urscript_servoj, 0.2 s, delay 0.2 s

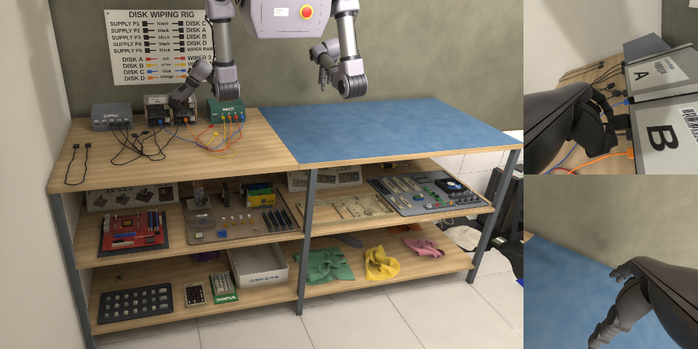R joints -27 6 134 -9 -72 24, 318 -321 187, 0 0 -100, 94 -34 0, 96, tips 15 -12 123, 26 105 124, 5 106 125, -16 106 122, -40 102 103. L joints -7 -4 96 -41 -92 114, 350 360 92, 20 5 -98, 36 -93 3, 0, tips 15 -39 108, 21 -51 110, 5 -45 64, -12 -43 57, -28 -40 51. Torso joints 664. Base. Camera -1469 485 736, 85 -25 -47, -26 -96 3
servoj([-0.4684, 0.1054, 2.3337, -0.1627, -1.2653, 0.4244]) # right
rq_move(0) # right
set_thumb([0.015, -0.012, 0.123]) # right
set_index([0.026, 0.105, 0.124]) # right
set_middle([0.005, 0.106, 0.125]) # right
set_ring([-0.016, 0.106, 0.122]) # right
set_little([-0.040, 0.102, 0.103]) # right
servoj([-0.1198, -0.0716, 1.6734, -0.7134, -1.6083, 1.9945]) # left
rq_move(255) # left
set_thumb([0.015, -0.039, 0.108]) # left
set_index([0.021, -0.051, 0.110]) # left
set_middle([0.005, -0.045, 0.064]) # left
set_ring([-0.012, -0.043, 0.057]) # left
set_little([-0.028, -0.040, 0.051]) # left
set_torso([0.664])
set_base([0.000, 0.000, 0.0000])

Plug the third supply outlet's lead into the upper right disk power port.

servoj([-0.4631, 0.1067, 2.3316, -0.1616, -1.2671, 0.4246]) # right
servoj([-0.1029, -0.0714, 1.6650, -0.7137, -1.6061, 1.9933]) # left
set_thumb([0.016, -0.047, 0.104]) # left
set_index([0.020, -0.042, 0.104]) # left
set_middle([0.005, -0.045, 0.063]) # left
set_base([0.000, 0.000, 0.0001])
